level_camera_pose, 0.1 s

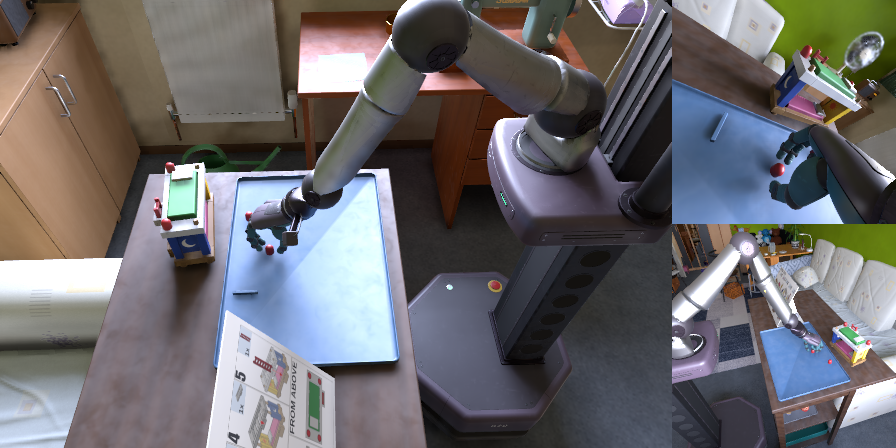R -151 847 631, -4 100 1, -96 -4 28, 30, tips 15 23 125, 24 69 125, 6 69 126, -10 40 66, -22 39 60. Base. Camera 872, -1 77 63, 100 1 0
R462712408496600501404496528030t500500500i500500500m500500500r500500500l500500500 B500500500

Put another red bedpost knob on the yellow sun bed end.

R462714408496600501404496528016t500509500i500495500m500494500
